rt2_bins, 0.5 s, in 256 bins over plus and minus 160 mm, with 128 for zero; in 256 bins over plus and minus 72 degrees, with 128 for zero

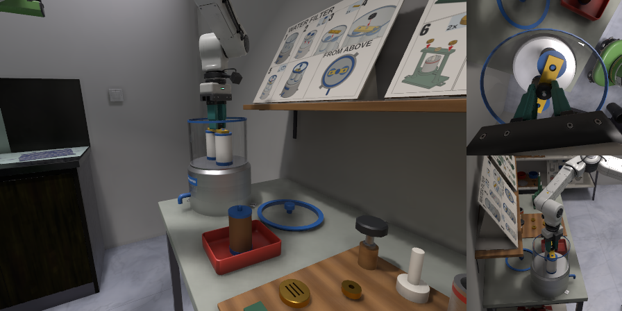R 863 4 261, 0 0 -100, -92 -39 0, 28. Camera 522 -630 321, 52 83 -22, 84 -53 -3

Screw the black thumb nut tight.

0 128 128 128 128 128 127 146
